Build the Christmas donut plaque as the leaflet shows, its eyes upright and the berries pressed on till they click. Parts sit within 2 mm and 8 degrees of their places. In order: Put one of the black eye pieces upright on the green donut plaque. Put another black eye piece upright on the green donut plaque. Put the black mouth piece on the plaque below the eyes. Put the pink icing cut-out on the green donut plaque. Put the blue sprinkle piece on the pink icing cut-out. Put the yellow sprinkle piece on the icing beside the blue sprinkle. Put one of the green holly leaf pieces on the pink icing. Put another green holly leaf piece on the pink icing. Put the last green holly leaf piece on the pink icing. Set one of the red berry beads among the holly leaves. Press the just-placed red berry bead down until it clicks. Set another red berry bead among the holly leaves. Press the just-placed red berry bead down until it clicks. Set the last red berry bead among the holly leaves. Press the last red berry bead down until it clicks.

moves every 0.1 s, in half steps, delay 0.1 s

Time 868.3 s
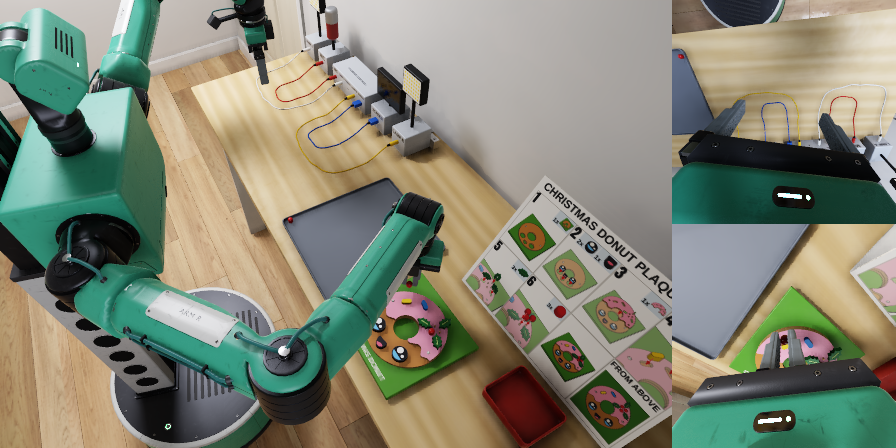C550 R531716378500600500598500481012e475651306 L442669520500600500480500598110e367629572

R544500411500478500500e484504473
R532508435500484498500e491510483
R522514456500490498500e495512490
R510516477498494500500e498506498
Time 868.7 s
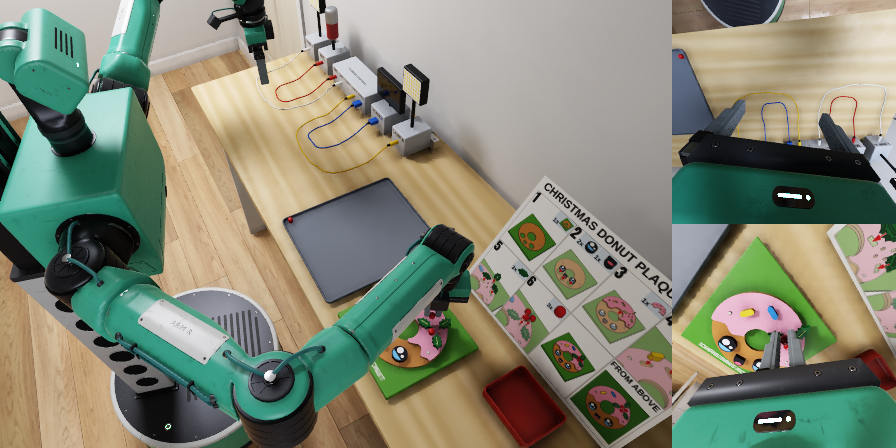C550 R538717364500600500600500492012e472651301 L442669520500600500480500598110e367629572

R503512488e502506502
Re504506504
hold
hold
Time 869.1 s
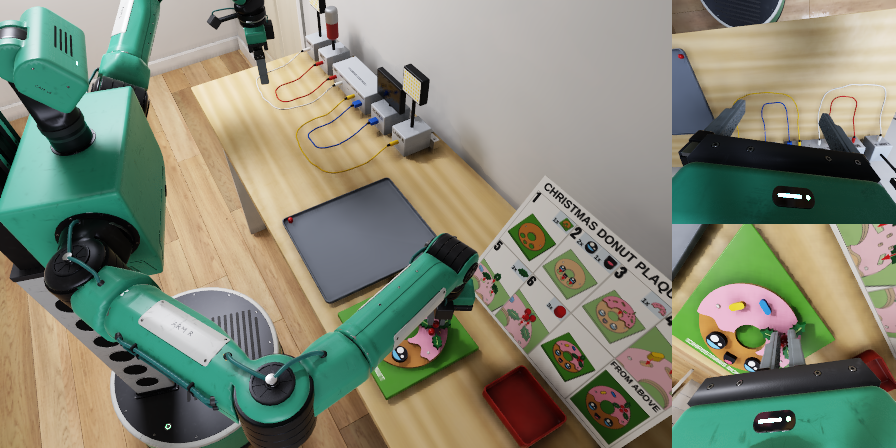C550 R540720362500600499600500494012e472653300 L442669520500600500480500598110e367628572

hold
hold
hold
R498498502
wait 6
R498502500
R498506500
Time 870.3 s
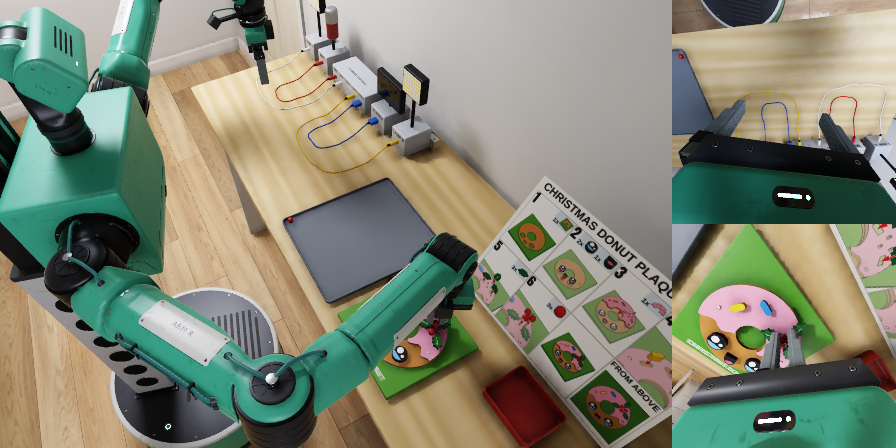C550 R540720362500600500600500494012e472653301 L442669520500600500480500598110e367628572

R498506500
R498504500502500498500
R498504498
R498504498
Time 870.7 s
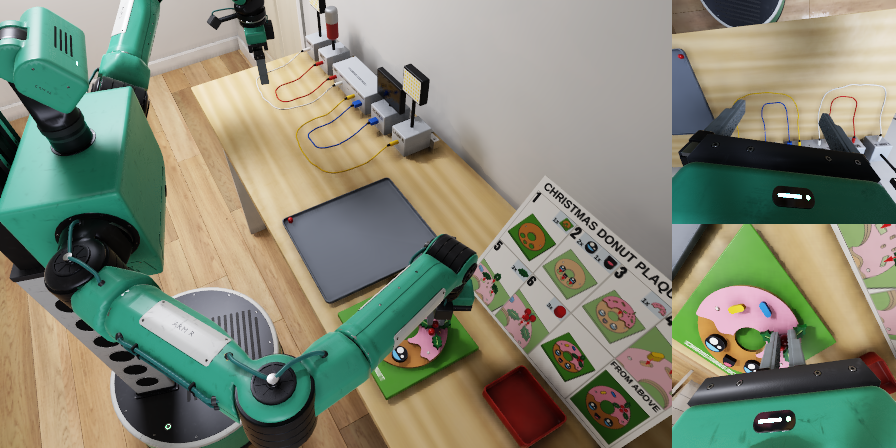C550 R540721362500600500600500494012e472654300 L442669520500600500480500598110e367628572

hold
hold
hold
R498500500500500500510
R498500500500500500506
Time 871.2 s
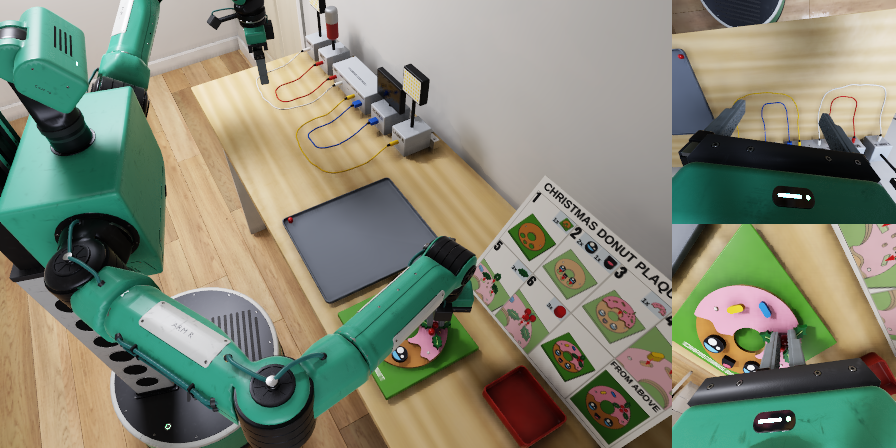C550 R540721362500600500600500494012e472654300 L442669520500600500480500598110e367628572

hold
hold
R498494500
R498486500
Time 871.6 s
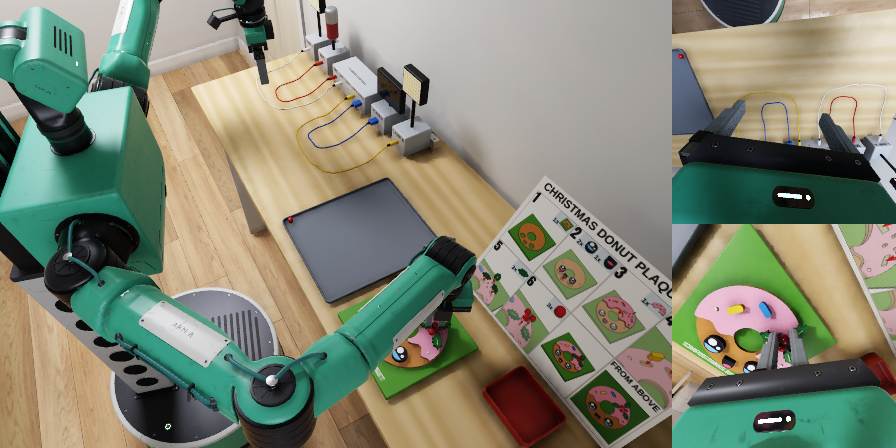C550 R539721362500600500600500494018e472654300 L442669520500600500480500598110e367628572

R498484498
R499490492
R499496492
hold
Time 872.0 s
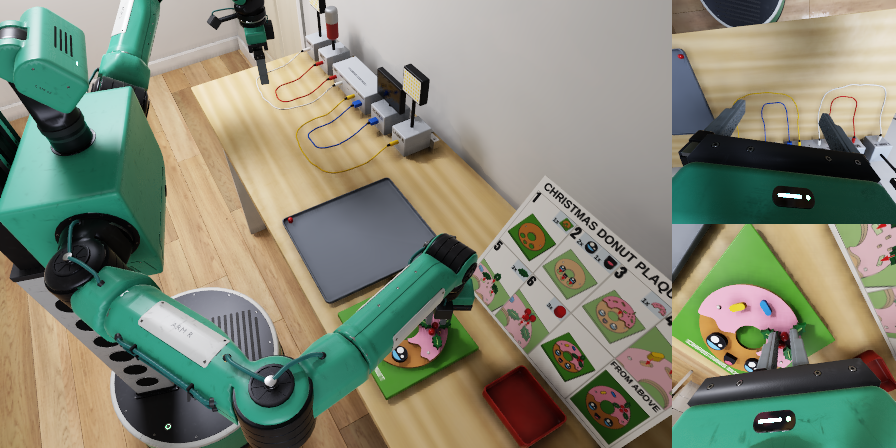C550 R539720362500600500600500494018e471653300 L442669520500600500480500598110e367628572

hold
R498498500500500500482
hold
hold
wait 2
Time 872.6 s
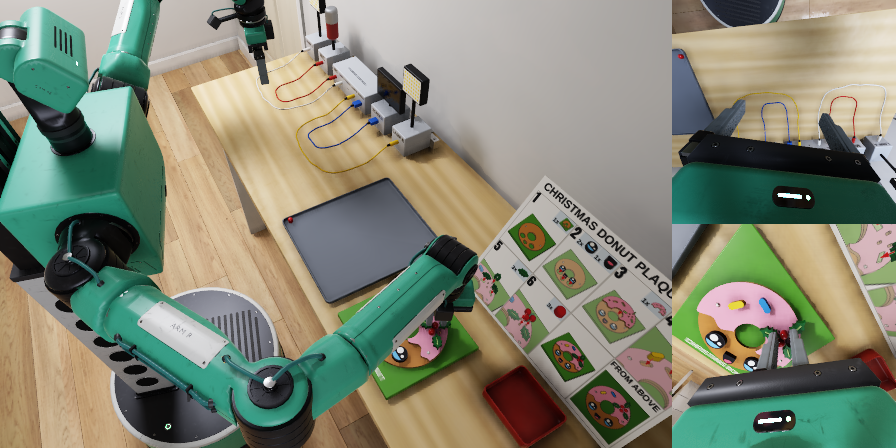C550 R540719361500600500600500494018e471653300 L442669520500600500480500598110e367628572

hold
R498500500
R498504500
R498510498
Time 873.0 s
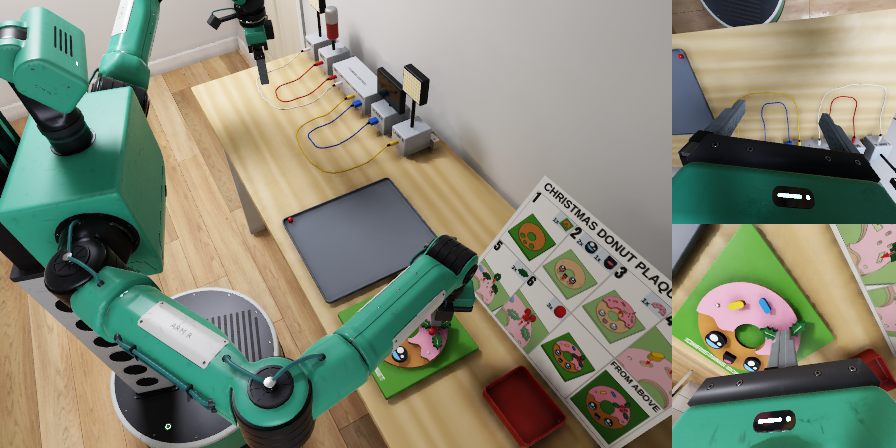C550 R540720362500600500600500494000e471653300 L442669520500600500480500598110e367628572

R498514498
R498516498
R498520498
R498520498
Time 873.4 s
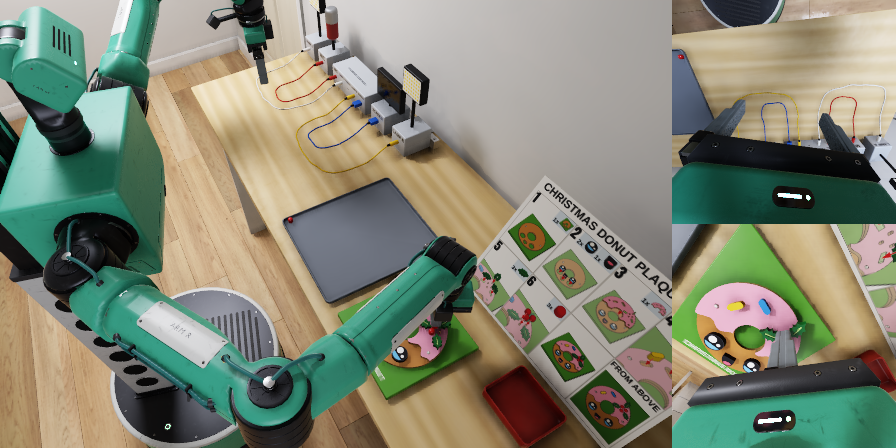C550 R540720362501600500600499494000e471654300 L442669520500600500480500598110e367628572

hold
hold
R496510498
R496500498
R488486505500498502500
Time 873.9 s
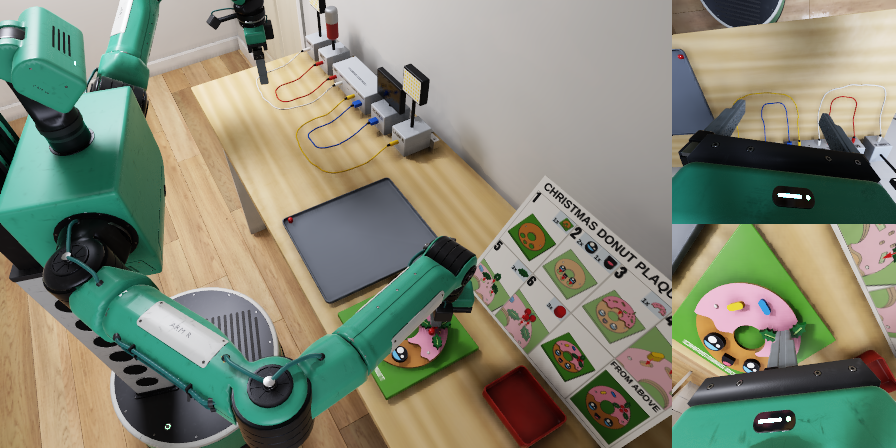C550 R540721362501600500600499494000e472654300 L442669520500600500480500598110e367628572

R476474518500494500500
R454474542500490498500
R432486562500486500500e503484508
R417496577500482500500
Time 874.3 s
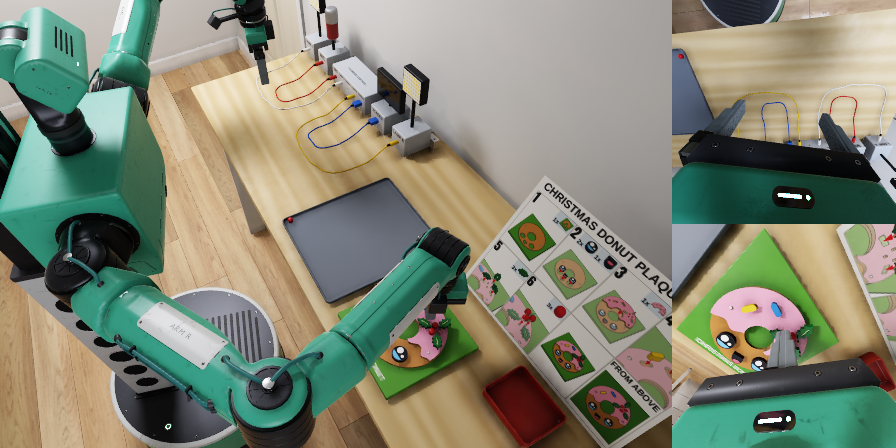C550 R535717366500600500600500498000e471652299 L442669520500600500480500598110e367628572

R408498586500480500523
R404498590500480500500
R402500590500480502500
R402500590500480502500
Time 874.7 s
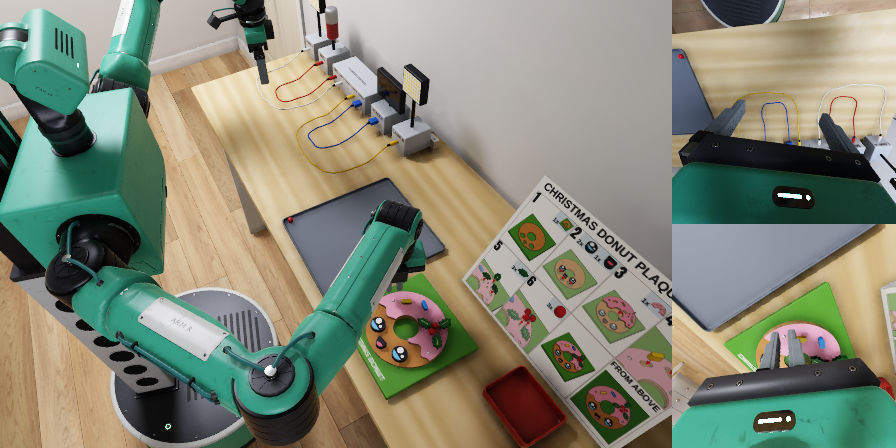C550 R517717383501600500599499512023e473650303 L442669520500600500480500598110e367629572

R404500590500478502500e528490553
R404498590502478500500
R404498592502480500500
R402500592500480500500
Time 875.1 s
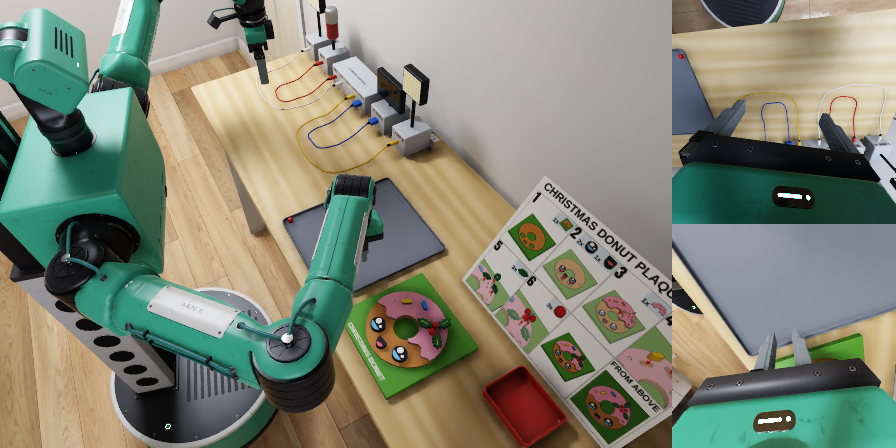C550 R495717405501600500596499528023e480648317 L442669520500600500480500598110e367629572

R404500590500480502500
R404498588502480502500e526496597
R406498586502480500500e521494598
R413502579502480500500e516496598
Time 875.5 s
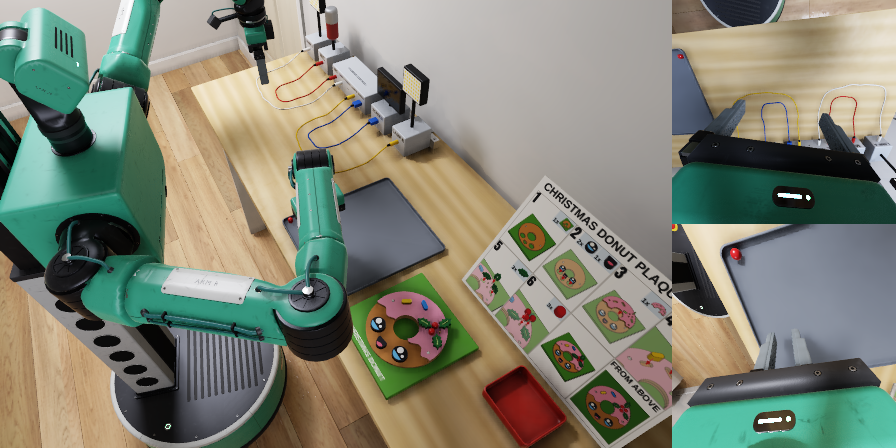C550 R478717422500600500592500540023e485648331 L442669520500600500480500598110e367628572

R426510568500484500500e512506589
R443522551500488500500e507514575
R459532537502492500500
R474528520502494502500
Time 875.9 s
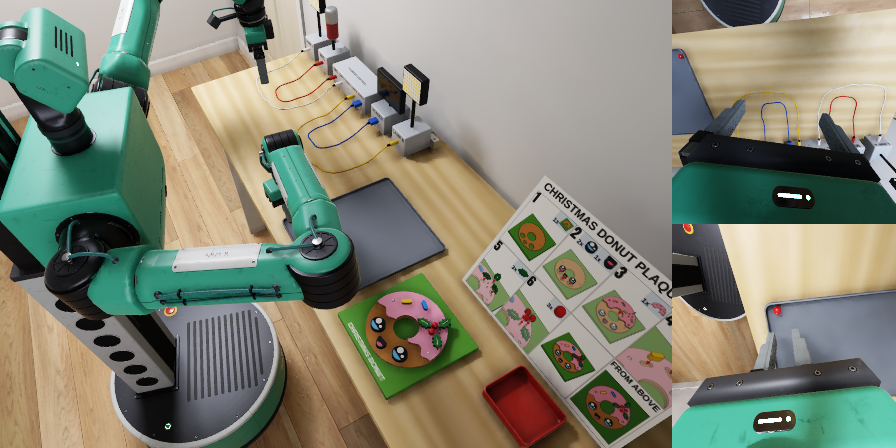C550 R462719437501600499586500551023e487648350 L442669520500600500480500598110e367628572

R487516509
R496506502
hold
hold
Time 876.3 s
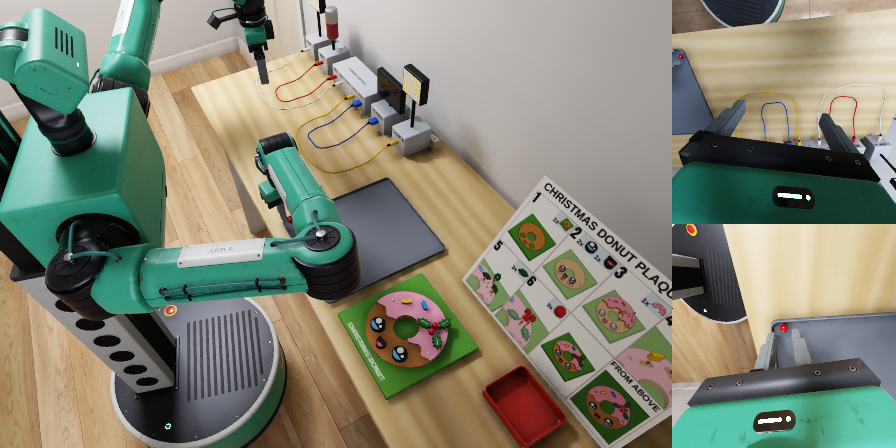C550 R459724440500600500585500553023e488651354 L442669520500600500480500598110e367629572

hold
hold
R498500496
hold
hold
R500498496
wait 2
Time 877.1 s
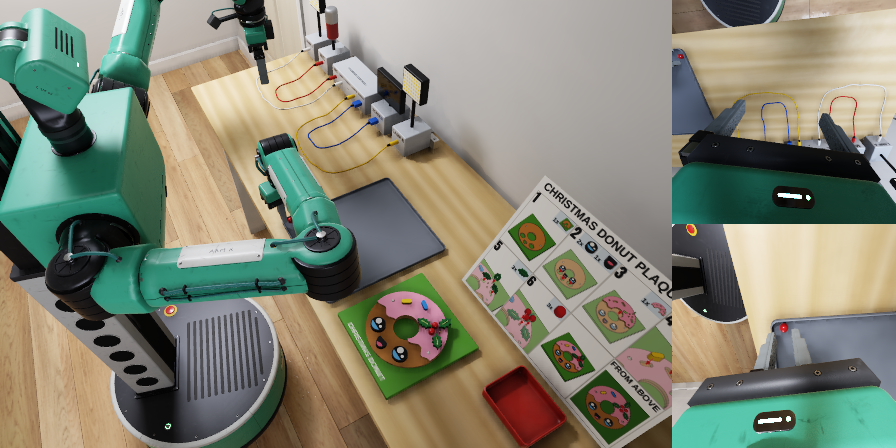C550 R459724440500600500585500553023e488651354 L442669520500600500480500598110e367629572

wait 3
R498508500500500498493
R498518500
R498520500
R498516498
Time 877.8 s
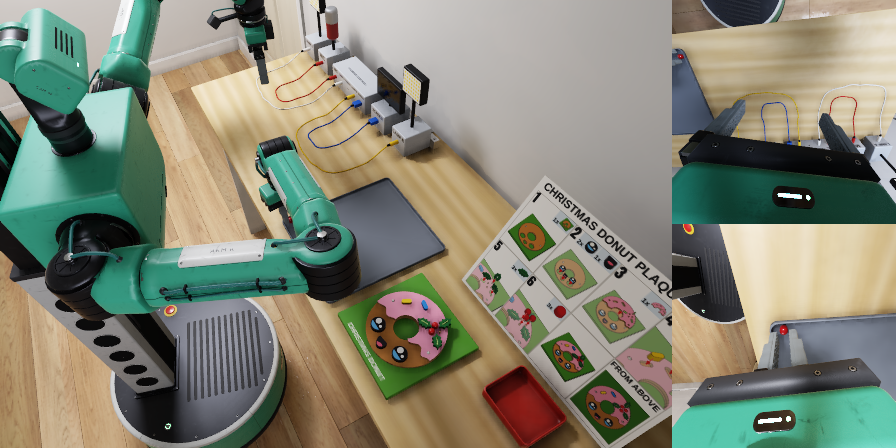C550 R459726440500600500585500553016e488652355 L442669520500600500480500598110e367629572

R498510498
hold
R498502498500500500484
hold
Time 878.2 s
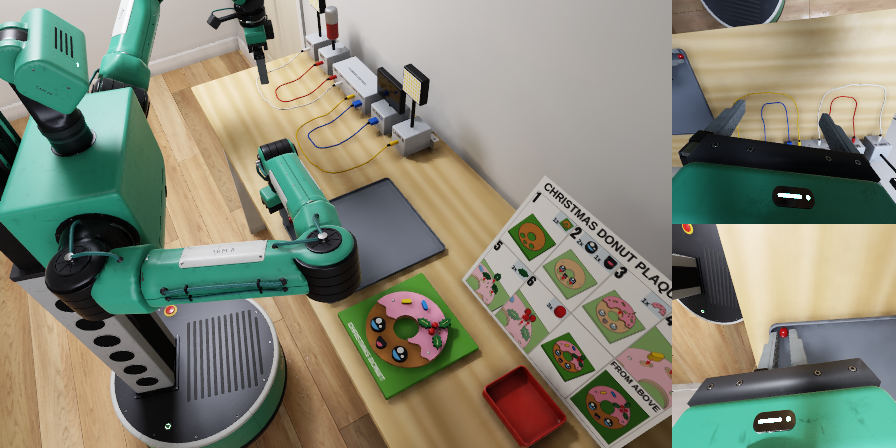C550 R459728440500600500585500553012e488653355 L442669520500600500480500598110e367629572

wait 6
R500494498
R502482496
R513458485500498500500
R527440468500496500500
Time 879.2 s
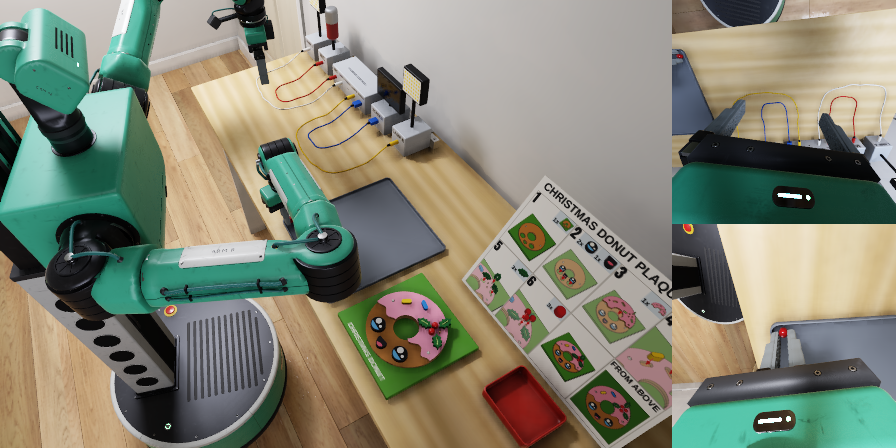C550 R459727440500600500585500553011e488652354 L442669520500600500480500598110e367629572

R553444442500492500500
R575462422500488500500
R590482408500486500500
R595492404500486500500e477502396
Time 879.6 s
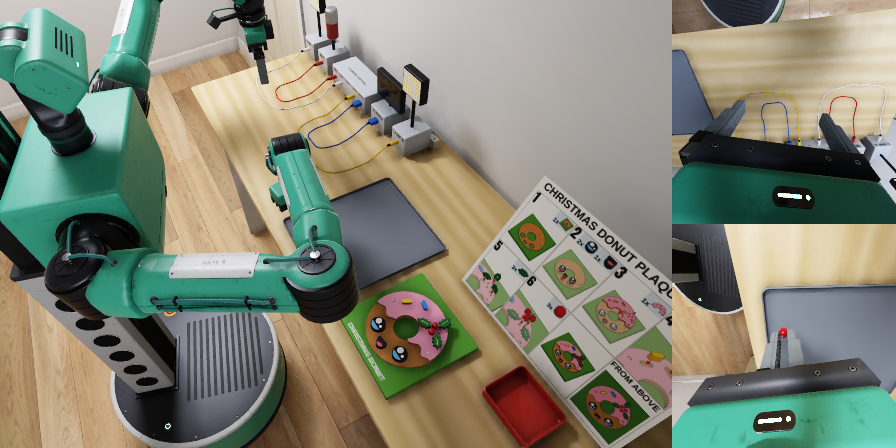C550 R470716429500600500582500558011e486647340 L442669520500600500480500598110e367629572

R597498404500486500500e473502399
R597498402500486500500e470504409
R597498402500486500500e469508419
R597498400500486498500e468506429
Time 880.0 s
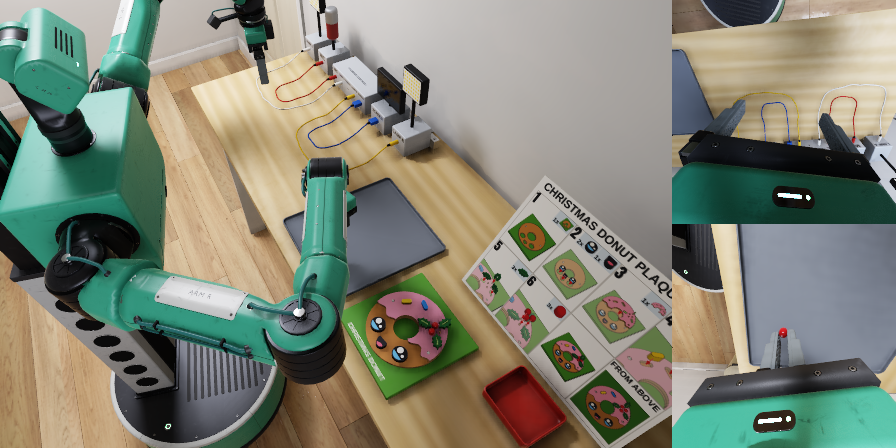C550 R490716410500600501575500566011e481648318 L442669520500600500480500598110e367629572

R597500400498486498500
R597498402498486498500
R597498404500486500500
R597498404500486500500
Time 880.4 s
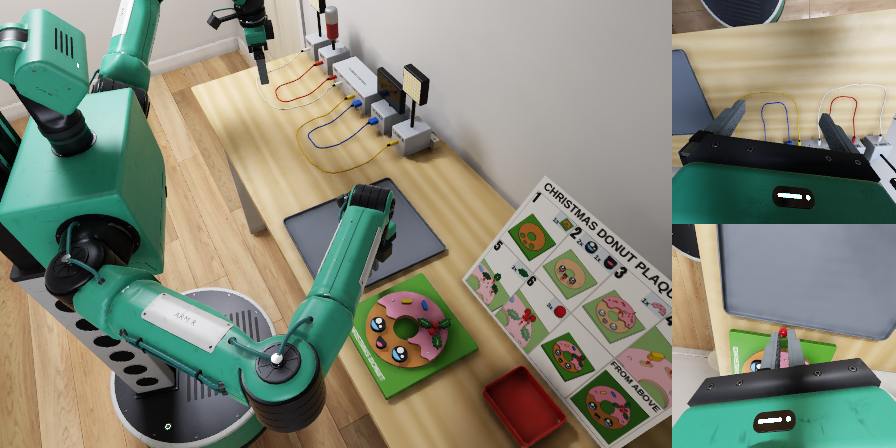C550 R510716389500600500568500573011e474650305 L442669520500600500480500598110e367629572

R595500404500486500500
R592498408500486498500
R582498417500488498500e497502494
R570500430498490498500e502500502
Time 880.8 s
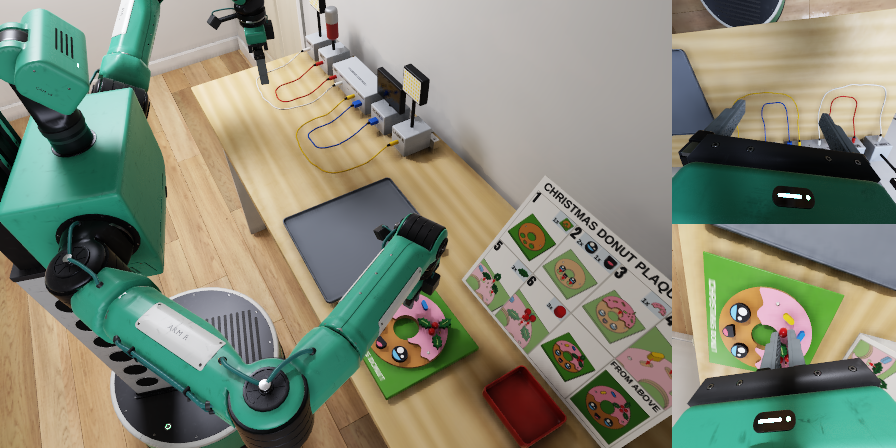C550 R530716369499600501560500580011e470652299 L442669520500600500480500598110e367629572

R551506448498492498500e507504509
R533514467e507512509
R518514483500496498500e507508509
R507510495
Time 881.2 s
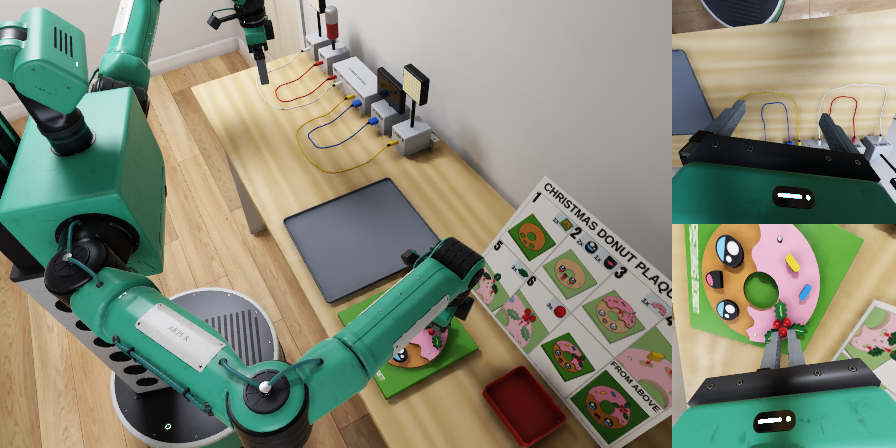C550 R542718357500600500556500583011e471653299 L442669520500600500480500598110e367628572

R500506498
hold
hold
hold
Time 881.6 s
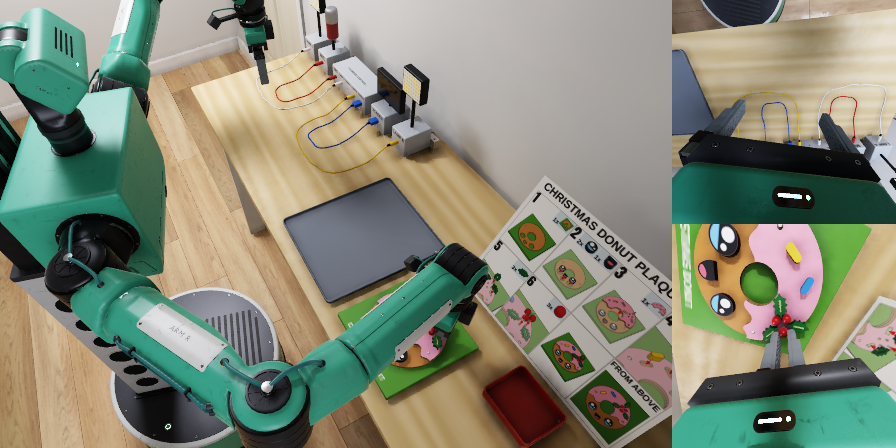C550 R543719356501600500555500584011e471654299 L442669520500600500480500598110e367629572

hold
hold
R498498502
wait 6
R496502500
R496506500
R498506498
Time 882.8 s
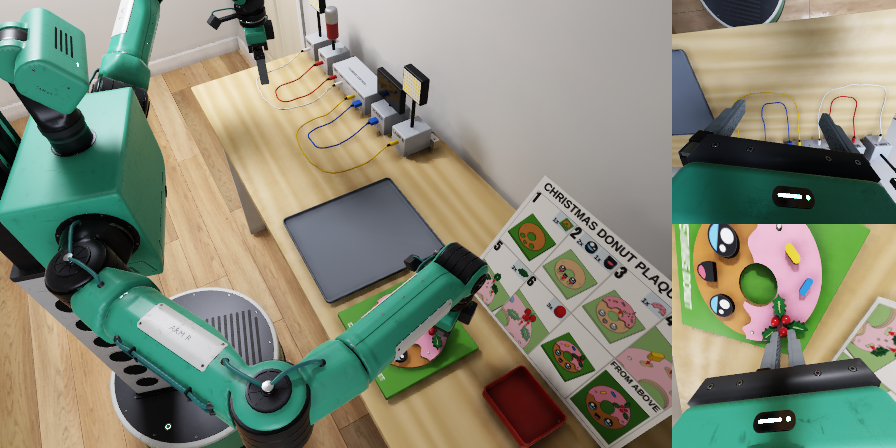C550 R542719357501600500555500584011e471654299 L442669520500600500480500598110e367629572

R498504498
R498504500
R498504500
hold
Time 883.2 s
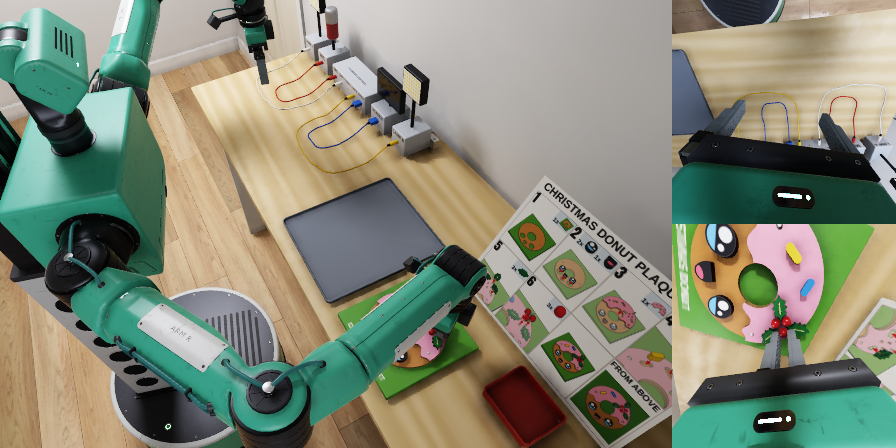C550 R543721357501600500555500584011e471654299 L442669520500600500480500598110e367629572

hold
hold
R498498500500500500510
R498498500500500500506
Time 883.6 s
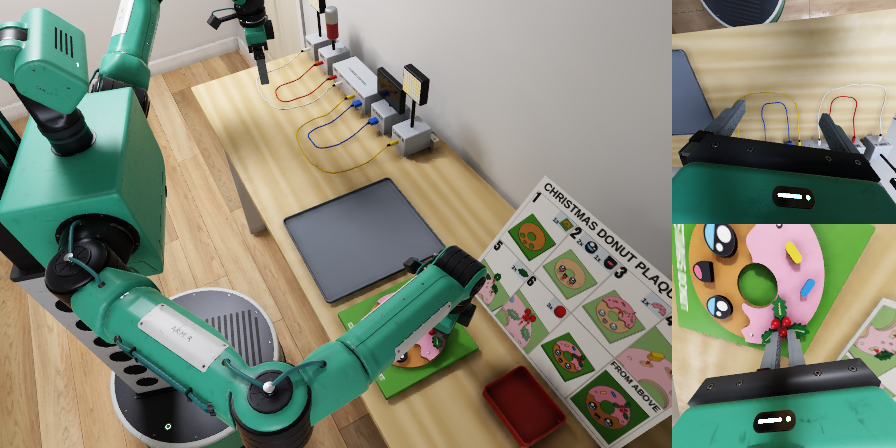C550 R543721357500600500555500584013e471654299 L442669520500600500480500598110e367629572

hold
hold
R498494498
R498488498
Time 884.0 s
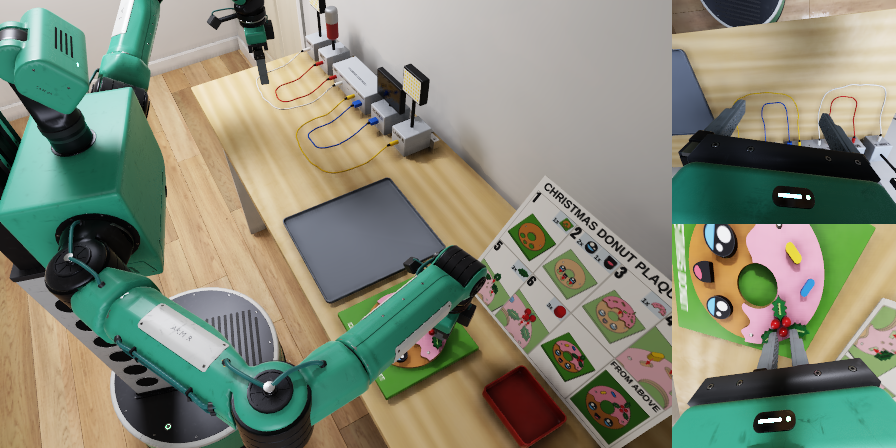C550 R543721357500600500555500584017e471654299 L442669520500600500480500598110e367629572

R496486502
R494490503
R494496503
hold
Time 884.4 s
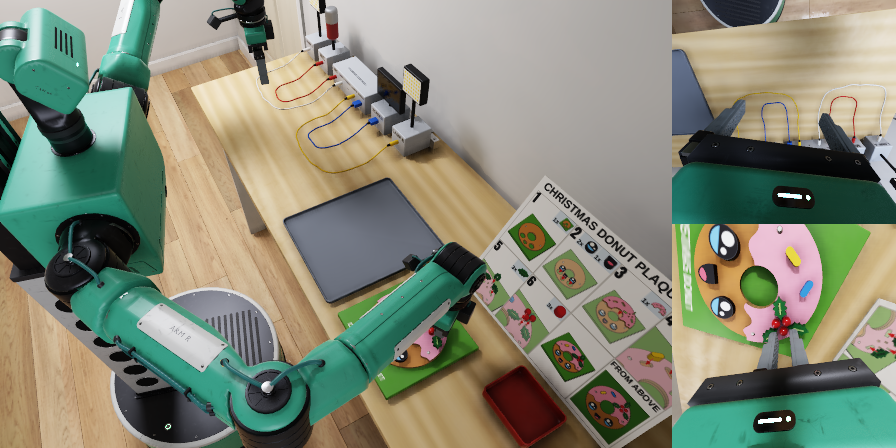C550 R542719357500600500555500584017e471654299 L442669520500600500480500598110e367629572

hold
R498498500500500500483
hold
hold
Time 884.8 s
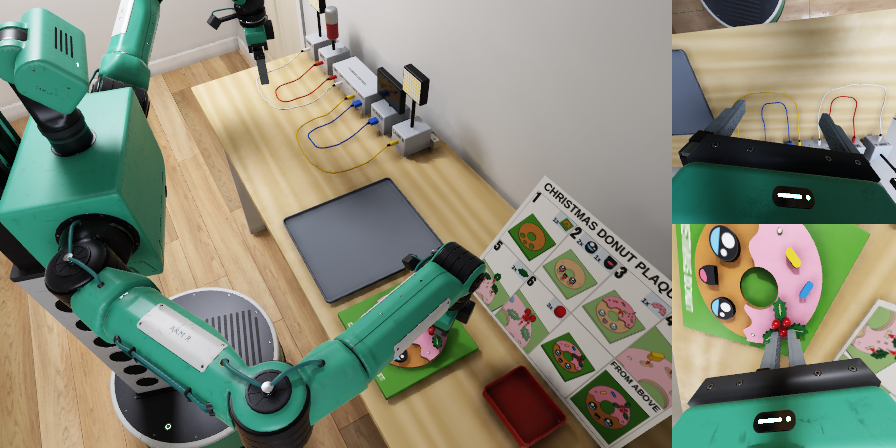C550 R542719357500600500555500584000e471654299 L442669520500600500480500598110e367629572

hold
R498500500
R498504500
R498508500
R498512498
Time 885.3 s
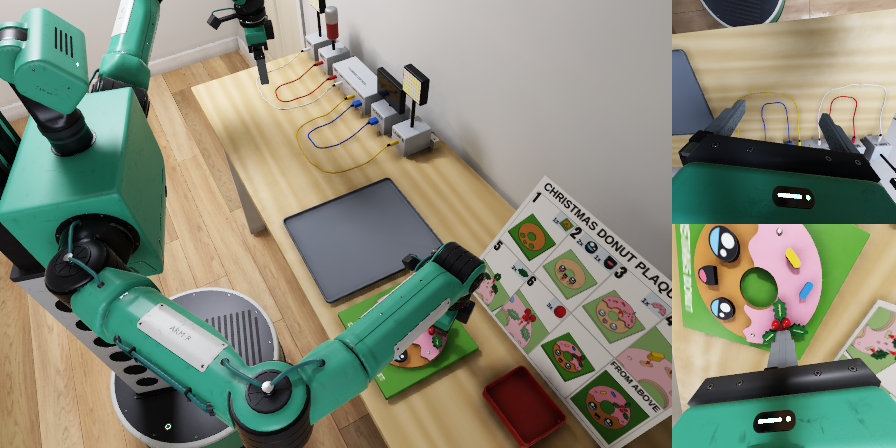C550 R542720357500600500555500584000e471654299 L442669520500600500480500598110e367629572

R498512498
R498516498
R498520498
R498520498
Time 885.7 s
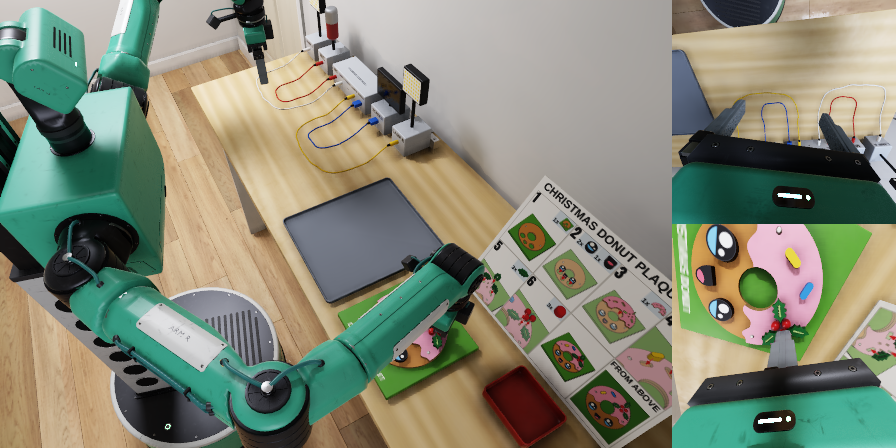C550 R542721357501600500555499584000e471655299 L442669520500600500480500598110e367628572

hold
hold
R498508498
R494494501
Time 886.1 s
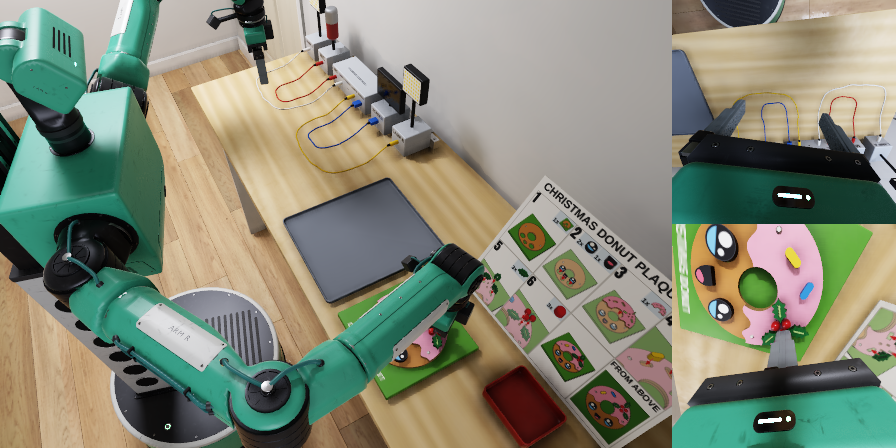C550 R542721357501600500555499584000e471655299 L442669520500600500480500598110e367628572

R479464510
R460428523
R445402531
R443398535500500500540e490456495
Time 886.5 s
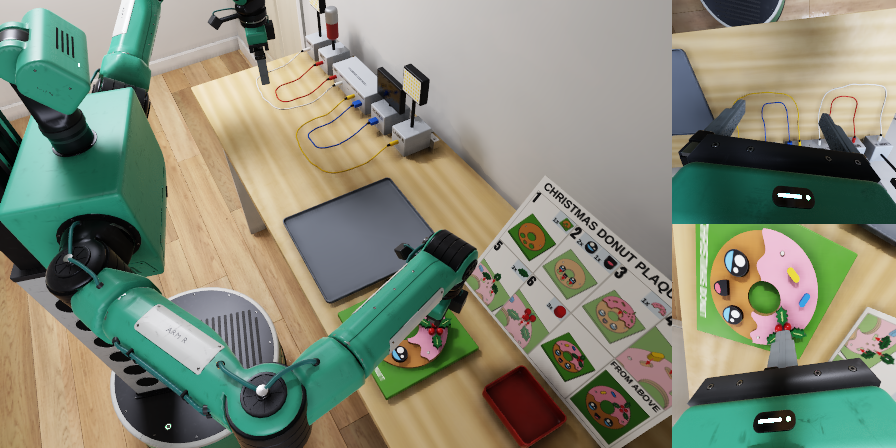C550 R537711361501600500555500584000e470652297 L442669520500600500480500598110e367629572

R458404526500500502540
R475416516500500502540
R490448505500500502528
R494478501
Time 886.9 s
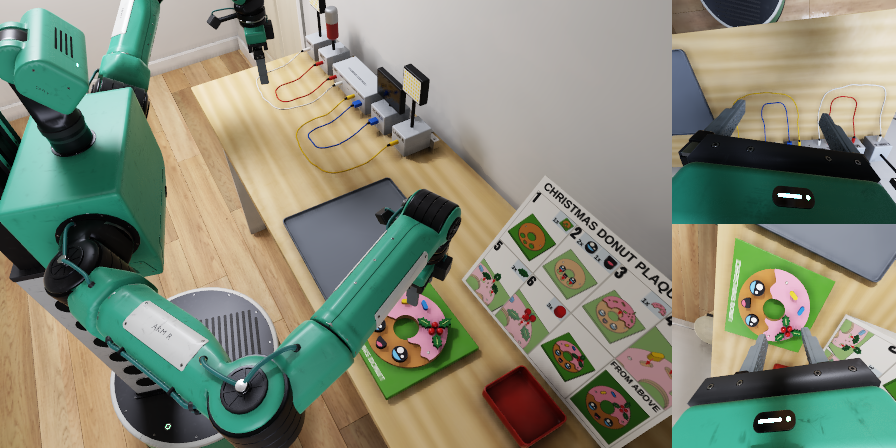C550 R529693366500600500555500584059e468644297 L442669520500600500480500598110e367629572

hold
hold
hold
hold
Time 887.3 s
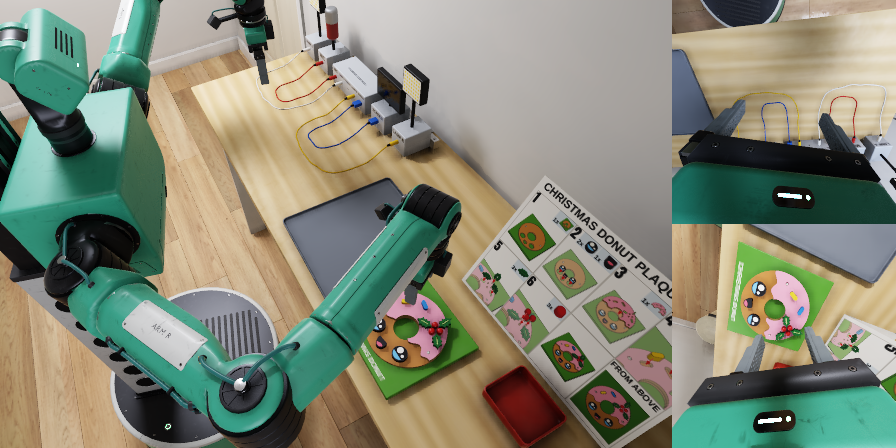C550 R529692366500600500555500584060e468643297 L442669520500600500480500598110e367629572

hold
hold
hold
hold
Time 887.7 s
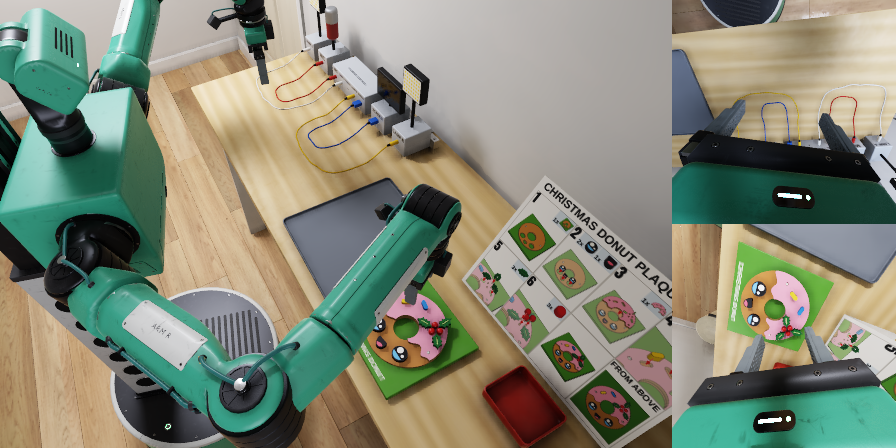C550 R529692366500600500555500584060e468643297 L442669520500600500480500598110e367629572

done
